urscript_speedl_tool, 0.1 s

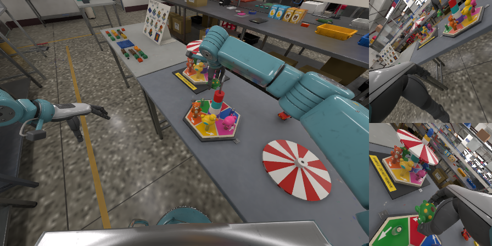R 136 341 498, 0 100 1, 60 -1 80, 58, tips 15 10 124, 21 83 126, 4 83 125. L -342 379 271, 0 100 0, -47 0 -88, 96, tips 15 12 123, 21 -106 124, 4 -106 125. Base. Camera 487, 0 79 61, 100 0 0

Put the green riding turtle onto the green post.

speedl(in_tool([0.052, -0.113, 0.112, 0.05, -0.05, 0.07]), a=5) # right
rq_move(141) # right
set_thumb([0.000, 0.000, 0.000]) # right
set_index([0.000, 0.000, 0.000]) # right
set_middle([0.000, 0.000, 0.000]) # right
speedl(in_tool([0.000, 0.000, 0.000, 0.00, 0.00, 0.00]), a=5) # left
rq_move(0) # left
set_thumb([0.000, 0.000, 0.000]) # left
set_index([0.000, 0.000, 0.000]) # left
set_middle([0.000, 0.000, 0.000]) # left
set_base([0.000, 0.000, 0.00])
